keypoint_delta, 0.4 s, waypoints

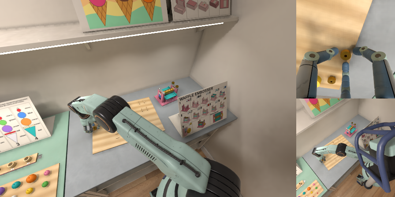R -388 725 401, 0 100 0, -100 0 -6, 38, tips 0 -27 147, 24 13 146, -24 14 146. Base. Camera 754, 0 72 69, 100 0 0

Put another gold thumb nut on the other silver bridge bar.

R500503500496500500505500500t500503500i498499500m502499500 B500500500
